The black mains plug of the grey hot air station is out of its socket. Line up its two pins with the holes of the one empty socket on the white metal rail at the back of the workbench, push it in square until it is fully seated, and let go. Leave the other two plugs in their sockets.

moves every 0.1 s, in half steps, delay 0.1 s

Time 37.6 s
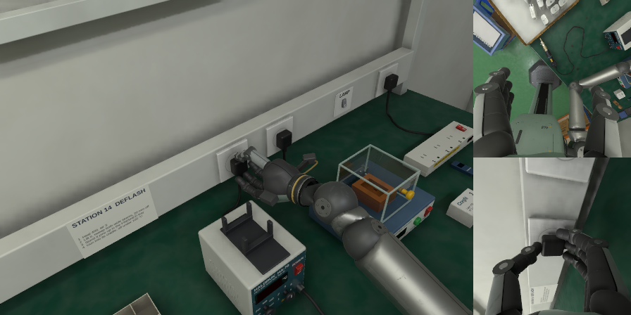C540 R492626396432517571525597500035t500476644i523515644m500529646r477525646e580634280 L519541242499600500514500599126t500576645i523426647m500426647r477426647e581485183

R484500518t500518494i500499500m500485497r500489498
R486500517t500520493m500484497
R487500516t500520493i500498500
R487502516r500487497
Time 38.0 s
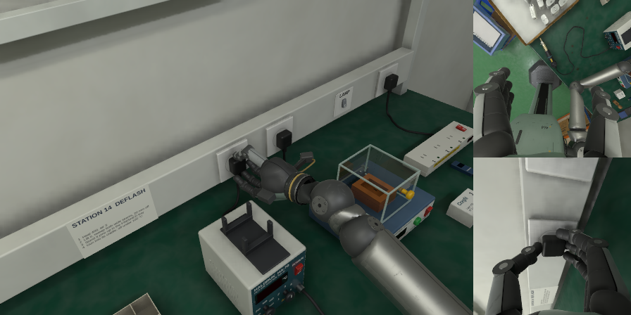C540 R491626398431517571525597500035t500477643i523514644m500530647r477526646e579633282 L519541242499600500514500599126t500576645i523426647m500426647r477426647e581485183

Rm500482496
hold
hold
R494502508
R497500503
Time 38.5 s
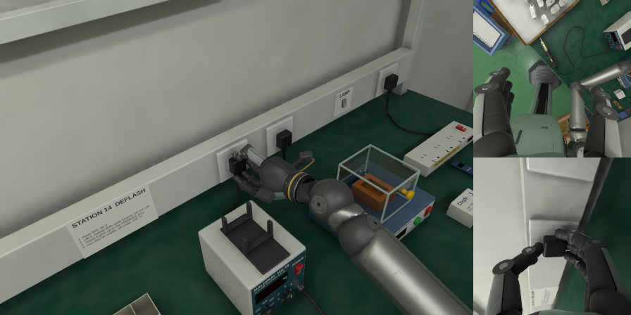C540 R491626398432517571525597500035t500478642i523513644m500531647r477527646e579633282 L519541242499600500514500599126t500576645i523426647m500426647r477426647e580485184

R499498498
R502496496498498501500
R502496496
R502496496500500500500
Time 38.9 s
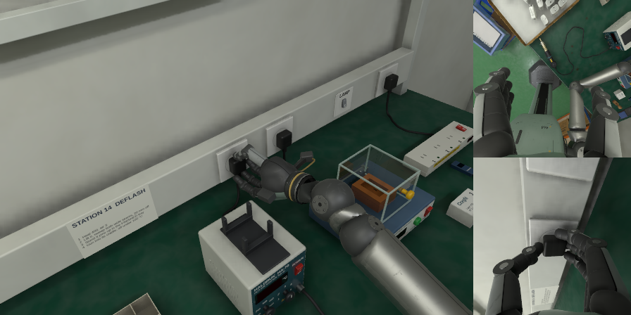C540 R491626397431517570524597500035t500478643i523513644m500531647r477527647e579634281 L519542243499600500514500599126t500576645i523426647m500426647r477426647e581485183

L502498496
Rt500516494i500501500m500482496r500487497 L502498496
Rt500512496m500487498r500490498
R500498497t500504499m500495499r500497499
Rt500499500m500500499r500500499
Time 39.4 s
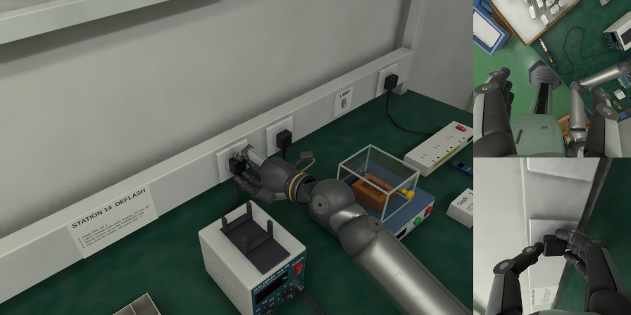C540 R491626397431517571525597500035t500478643i523514644m500531647r477527647e579634281 L519541243499600500514500599126t500576645i523426647m500426647r477426647e581485183

Rm500501500r500501500
Rt500499500i500501500
Rm500501500r500501500
Rt500497500i500503500m500503500r500503500
Rt500492501i500510502m500506500r500506500
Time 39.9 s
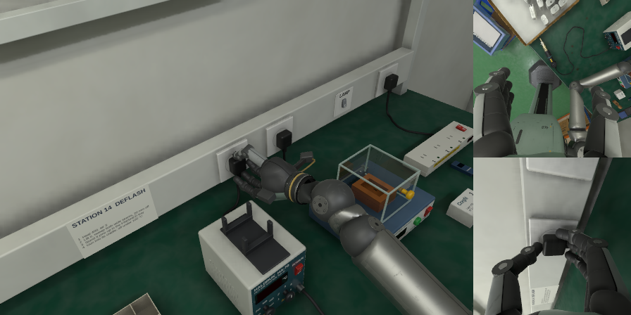C540 R491626397431517570524597500040t500475643i523515644m500533647r477530647e579634281 L519541243499600500514500599126t500576645i523426647m500426647r477426647e581485183

R502496499t500488501i500517502m500505499r500506500
Ri500516502m500503499r500503500
Rt500494501m500500499
R503496497i500506501m500498500
